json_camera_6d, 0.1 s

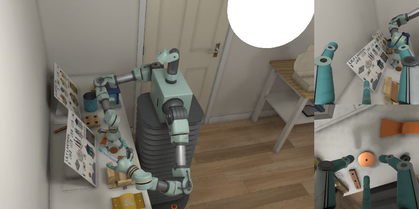R -285 272 1868, -9 75 65, 63 -46 62, 68, tips 0 -42 146, 36 21 147, -36 21 147. L -228 240 1420, -70 -46 54, 70 -57 42, 142, tips 0 82 147, 71 -41 147, -71 -41 147. Base. Camera 1491, 9 -76 -65
{"right": {"position": [-0.285, 0.272, 1.868], "rotation": [-0.770, -0.467, 0.435, 0.632, -0.465, 0.620], "gripper": 0.068, "thumb": [0.000, -0.042, 0.146], "index": [0.036, 0.021, 0.147], "middle": [-0.036, 0.021, 0.147]}, "left": {"position": [-0.228, 0.240, 1.420], "rotation": [-0.119, -0.679, -0.725, 0.700, -0.575, 0.423], "gripper": 0.142, "thumb": [0.000, 0.082, 0.147], "index": [0.071, -0.041, 0.147], "middle": [-0.071, -0.041, 0.147]}, "base": [0.000, 0.000, 0.000]}

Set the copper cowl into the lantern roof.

{"right": {"position": [-0.285, 0.277, 1.871], "rotation": [-0.770, -0.467, 0.435, 0.632, -0.462, 0.623], "gripper": 0.068, "thumb": [0.000, -0.042, 0.146], "index": [0.036, 0.021, 0.147], "middle": [-0.035, 0.020, 0.147]}, "left": {"position": [-0.227, 0.240, 1.420], "rotation": [-0.120, -0.678, -0.725, 0.700, -0.575, 0.422], "gripper": 0.142, "thumb": [0.000, 0.082, 0.147], "index": [0.071, -0.041, 0.147], "middle": [-0.071, -0.041, 0.147]}, "base": [0.000, 0.000, 0.000]}
